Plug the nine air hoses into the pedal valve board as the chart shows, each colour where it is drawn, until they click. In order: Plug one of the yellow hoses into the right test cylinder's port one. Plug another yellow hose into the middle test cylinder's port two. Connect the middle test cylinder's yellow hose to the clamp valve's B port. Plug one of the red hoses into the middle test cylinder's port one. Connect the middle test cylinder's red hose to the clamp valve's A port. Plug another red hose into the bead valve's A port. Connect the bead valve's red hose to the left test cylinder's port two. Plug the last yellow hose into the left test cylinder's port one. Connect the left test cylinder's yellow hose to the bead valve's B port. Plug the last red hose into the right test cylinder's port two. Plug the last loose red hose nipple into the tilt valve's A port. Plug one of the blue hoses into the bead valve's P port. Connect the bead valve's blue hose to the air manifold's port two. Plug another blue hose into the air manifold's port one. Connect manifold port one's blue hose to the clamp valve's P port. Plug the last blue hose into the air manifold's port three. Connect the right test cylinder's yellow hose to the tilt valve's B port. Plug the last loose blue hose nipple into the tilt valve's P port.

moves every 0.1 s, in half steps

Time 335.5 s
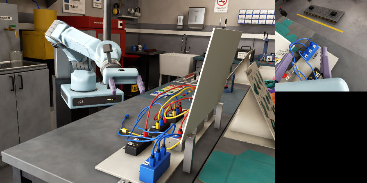C514 R488548413522542412403500475072e418510515

R466520588549486515460e442464523
R461524593550482516460e440480518
R463532589550480518464e451488515
R468536588549478519500e463496510
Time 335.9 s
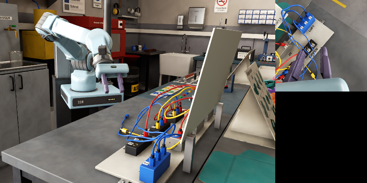C514 R480554434524575438407500463031e407504519

R476542582548476521500e479506500
R491546575545476522500e502514492
R510552569546476525500
R525560563545476527500
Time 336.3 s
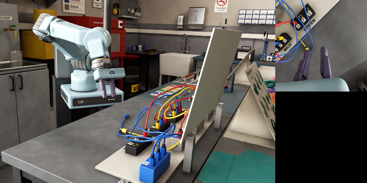C514 R477562449520592466414500449022e406506518

R539576558544476528500
R548590551540474531500
R558600545536474531500
R557592538529478527500e602572476
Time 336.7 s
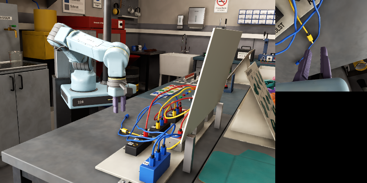C514 R487582462500600501427500432022e425517512

R545568527521484520500
R529542513514490512500
R513516505
hold
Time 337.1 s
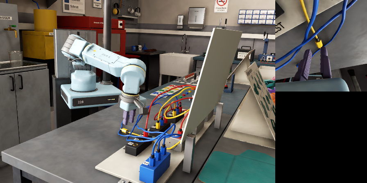C514 R494592466489599512432501426022e437526510

R498500499
hold
R497512501499500502500
R492538502503498504500
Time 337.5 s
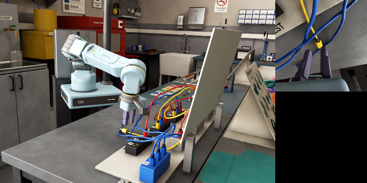C514 R494592466489599511432501426022e437526510

R490554506504498505500
R493544505
R495524504
R499508502
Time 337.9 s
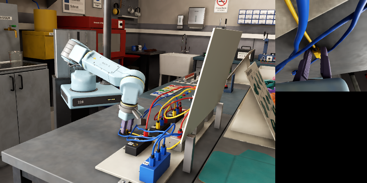C514 R492601467486598513433501426022e437531509

R501502503
R504500502502500501478
hold
R500500500
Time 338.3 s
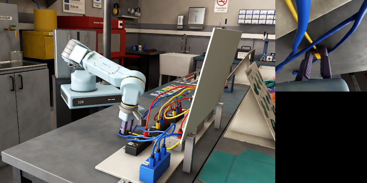C514 R492602467486598514433501426017e437531509

hold
hold
hold
hold
hold
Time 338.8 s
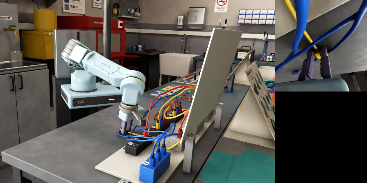C514 R492602467486598514433501426015e437531509

R499482497491498491500
R497462494484498482500e447470501
R492448486476498473500e421466503
R493450480471498466500
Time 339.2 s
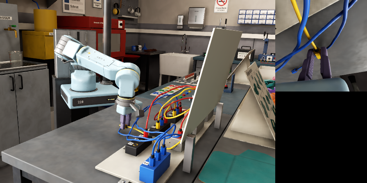C514 R491595466497600503434500425015e427526509

R490454472466494461500
R489462467466492459500
R488472459467490460500
R488476455470490459500e413538505
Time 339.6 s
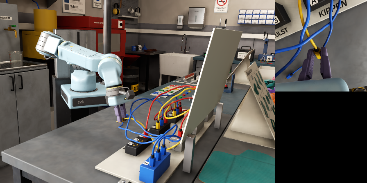C514 R489587459527594479438500421015e407524511

R491480454470490459500e417554505
R492482452470490459500e424566506
R493482453471490457500e435578506
R496484448472490455500e447596505
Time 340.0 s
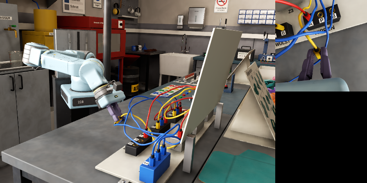C514 R488582449555575464445501417015e392537512

R498486444472490455500e464608503
R505488444474490456500e484618505
R518492442474490456500
R534498441475490457500
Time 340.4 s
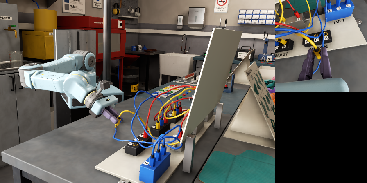C514 R489579437578546457452501412015e389561513

R554504438480492462500
R565508442485494469500
R557510458490496481500
R539510474495498488500
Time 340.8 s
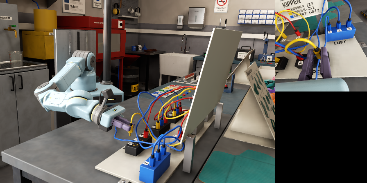C514 R500579425588522458457500410015e407579511

R520504488
R510504499
hold
hold
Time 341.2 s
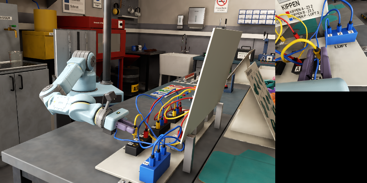C514 R503580424589519458457501410015e411580511

hold
hold
hold
R502500501
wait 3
R503512499
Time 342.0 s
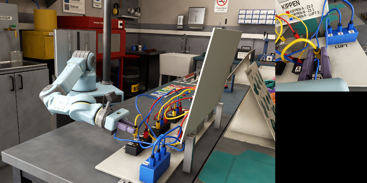C514 R503580424589519458457501410015e411580511

R504522500498500499500
R504522500e504510502
R503514499
R500508500
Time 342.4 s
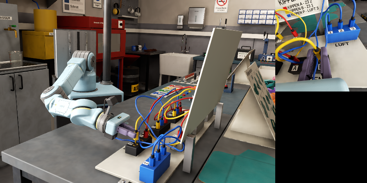C514 R504584424589518458457500410015e412582512

hold
hold
hold
R500502500
R500504500
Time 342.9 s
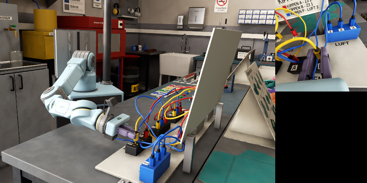C514 R504585424589518458457500410015e412583512

R500510500
R500514500
hold
hold
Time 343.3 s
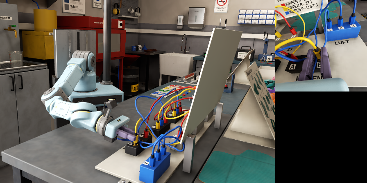C514 R504586424589518458457500410015e412584512

R502504501
hold
hold
R502512501e501498498
R502522501
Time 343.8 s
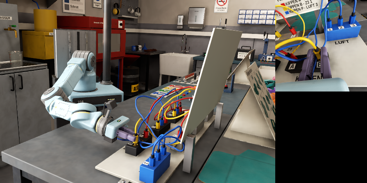C514 R504587424589518458457500410015e412584512

R502530501e502506501
R502532501e502506501
R503532499e504504500
R503524499
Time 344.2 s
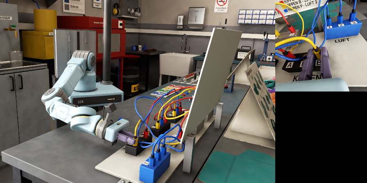C514 R504589424589516457457501410015e413585513

R503512499
R503502499
R502500501
hold
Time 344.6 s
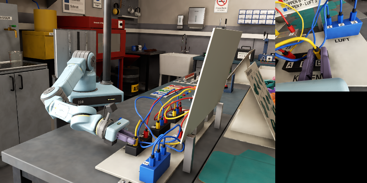C514 R504589424589518458457500410015e412583512

hold
R502500501502500501510
R502500501502500501506
hold
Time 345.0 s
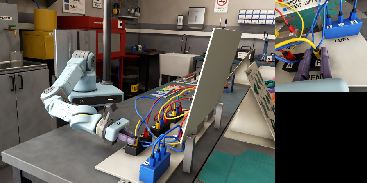C514 R504589424589519458457501410022e412583512

hold
R496498503
R476496510
R453488520
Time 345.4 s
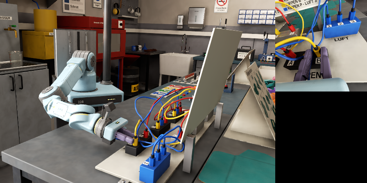C514 R501589425589519458457501410021e410583512

R434464535505500512500
R431444544512502525500
R443446551517506532500e406364501
R461466547518508535500e444372502
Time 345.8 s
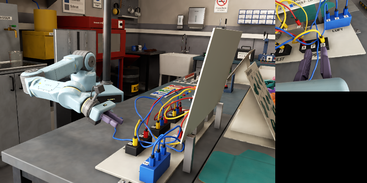C514 R488579435582538458454501411021e389564513

R473472545519510536500
R476472548522516535500e485372508
R480476553522520535500e498378512
R485484558525524534500e512378516
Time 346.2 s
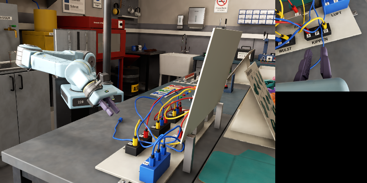C514 R483574445563564456443501418021e385537515

R487482566528530536500e532366520
R492486569531536535500e549372522
R497488569531538531500e560386523
R499492570533540527500e567402523
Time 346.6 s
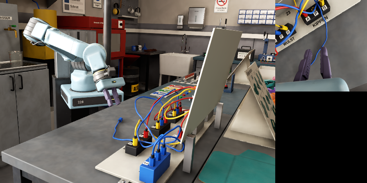C514 R481571460534585460423501436021e394510520

R497496569536540526500e568422521
R500504568538540523500e567444516
R502512567538540518500e555468507
R503520565539542516500e548486499
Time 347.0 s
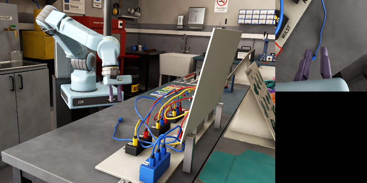C514 R480573474510597478407501463021e407497523

R503530565541542513500
R506538565541544509500
R506544560538544505500
R510552558537546504500
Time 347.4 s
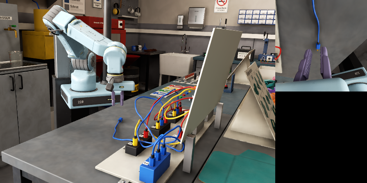C514 R481581488501600505400501495021e415497522

R512560557536548501500
R510554549529542497500e502534480
R507540533520528497500
R504524518511518497500
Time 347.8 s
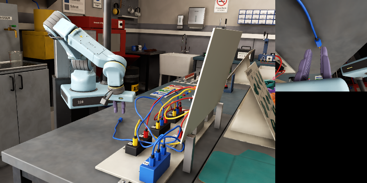C514 R483591496504597522402500521021e416503518

R505510507505508498500
R499502502
hold
hold
R499528506501498498500
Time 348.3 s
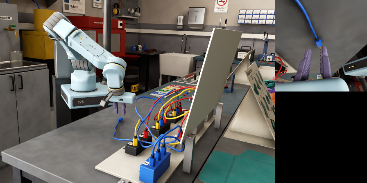C514 R483592497506597524403500524021e416504518

R500556513501496498500
R501552512
R502526505
R501512503
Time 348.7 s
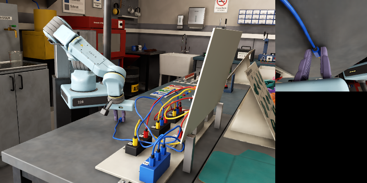C514 R483601500506597525403501522021e417509516

R504506500
hold
R503502499500500500479
hold
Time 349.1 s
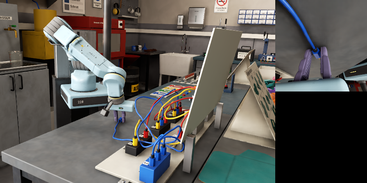C514 R483602500506597525403500522019e417509515

hold
hold
hold
hold
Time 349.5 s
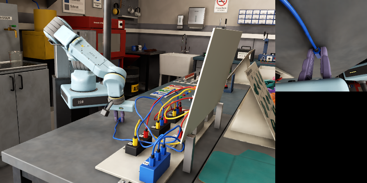C514 R484602500506597524403500522015e417509515

hold
hold
R497474494492496502500
R492446486482490504500e497454523
R483422473470478504500e488438535
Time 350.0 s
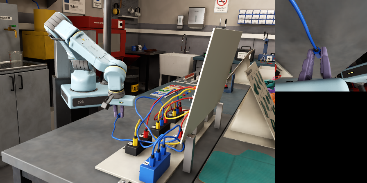C514 R482594498503599516401501517015e417504518

R471416457464468503500e481434540
R465422447464460503500e469446536
R462440445468456501500
R458454439471452498500
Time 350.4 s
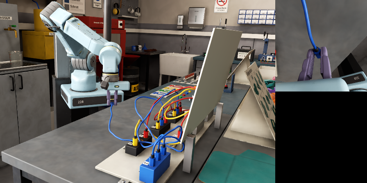C514 R475579486502600491401500486015e411493525

R456460438473450495500
R459470437475452491500e425524505
R464478433473452490500e420540497
R464484424471454487500
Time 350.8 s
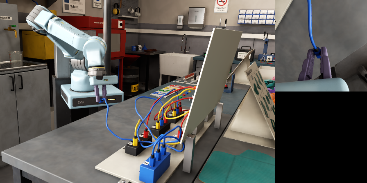C514 R466572472515595474413500451015e395497526

R465486413471454482500
R468490408473454479500
R474492402474454477500e434616478
R485496410472460471500e449626477
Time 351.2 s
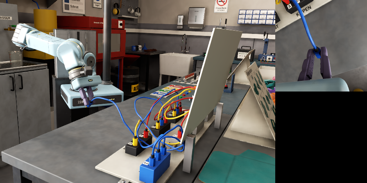C514 R460570452540585466434500424015e380517523

R502498424472468467500e465624481
R533504452469476461500
R563516477469486456500
R591528492471492453500
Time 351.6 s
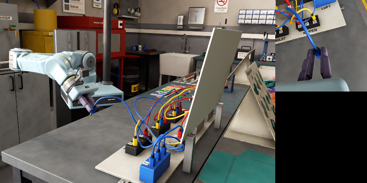C514 R469572442567560457447500415015e374542519

R611538496471494453500
R625546492472496455500e558628477
R618544489477498463500e575620479
R593540489487500475500e569588485
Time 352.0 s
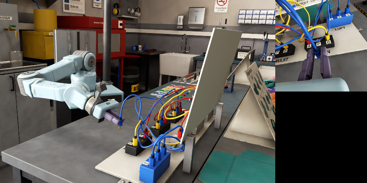C514 R493581439582529451449500414015e385567515

R565528494492500485500e553554490
R532512499
hold
hold
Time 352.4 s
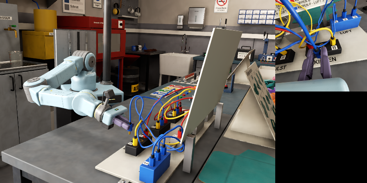C514 R498584439583524450448500414015e391574514

R502502501500500500500
hold
hold
R511504492
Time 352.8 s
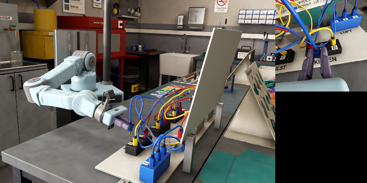C514 R499584439583524450448500414015e392574514

R521508486
R525508484
R525504484
R525502484
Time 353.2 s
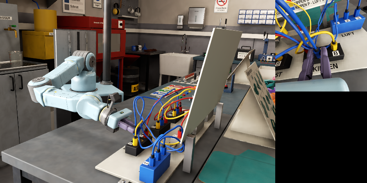C514 R504585435583524450449500414015e397573512

R525500484
R520500484
R520500484
R517500486
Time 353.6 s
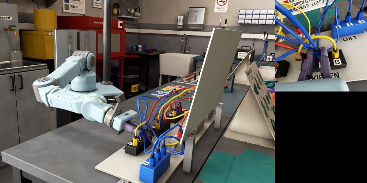C514 R509585432583524450449500414015e403572510

R512500491
R503500495
R497500501501500498500
R494500503
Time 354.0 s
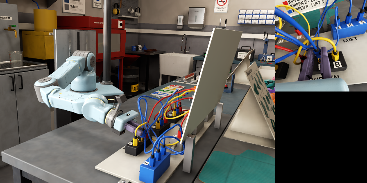C514 R509585431583524450449501414015e405572510

R494500503
hold
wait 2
R498502499
R498504499499500502500
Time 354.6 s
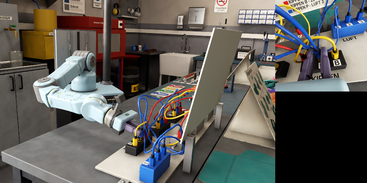C514 R508585432583524450449501414015e404573510

R498508499
R500512500
R500510500
hold
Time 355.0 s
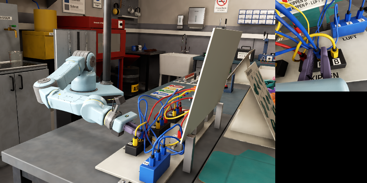C514 R508587432583524450449500414015e404574511

R501506498
hold
hold
R500514500
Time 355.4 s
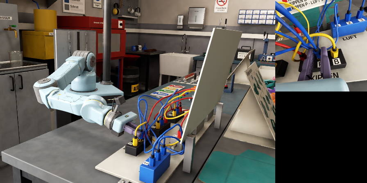C514 R508587432583524450449500414015e404574511

R500524500
R501532498
R501534498
R503534499
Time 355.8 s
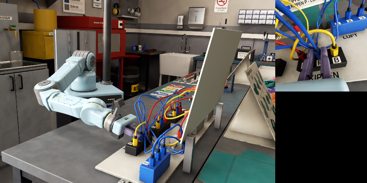C514 R508589432584522450449500414015e405577511

R500522500e504512502
R501512498
R501502498
R500500500
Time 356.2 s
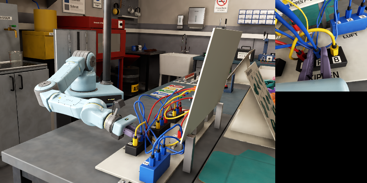C514 R508589432584523450449500414015e405577511

R500500500
hold
hold
R500500500500500500510
R500500500500500500506
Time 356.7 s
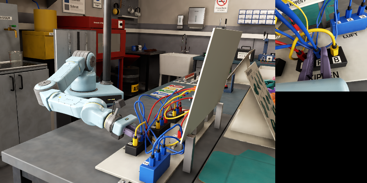C514 R508589432583524450449500414016e404576511

hold
hold
R493498505
R475494513
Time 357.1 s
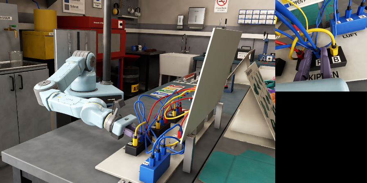C514 R507589432583524450449500414022e404576511

R453486524502500501500
R432476534503500504500e422480517
R423466538506500510540e413464521
R422460535510500519540e423434515
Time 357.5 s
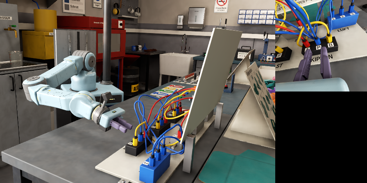C514 R494584438582528450448500414024e388571515

R425456530515498526540e432412516
R420454525519498528537
R417454519519500528500
R416456512518500530500
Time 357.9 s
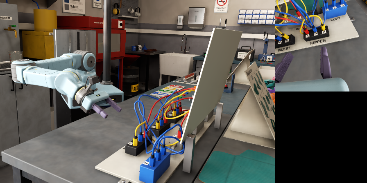C514 R477575444575549455448500414072e376552518

R427462504515500526500
R447472501512500520500
R470484500509500512500
R489492499
